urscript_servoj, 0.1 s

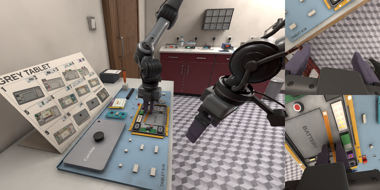R joints 25 12 -82 72 -47 -56 47, 269 -20 31, 3 -4 -100, 96 -26 4, 18. L joints -57 20 -3 122 -24 -46 -12, 110 214 138, 18 -21 -96, -77 -64 0, 94. Torso joints 727. Base. Camera 254 511 395, 7 -88 -47, -100 -8 -1
servoj([0.4401, 0.2167, -1.4258, 1.2493, -0.8281, -0.9722, 0.8261]) # right
rq_move(207) # right
servoj([-0.9977, 0.3409, -0.0548, 2.1265, -0.4119, -0.8069, -0.2034]) # left
rq_move(1) # left
set_torso([0.727])
set_base([0.000, 0.000, 0.0000])

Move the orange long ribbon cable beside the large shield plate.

rq_move(223) # right
set_base([0.000, 0.000, -0.0001])
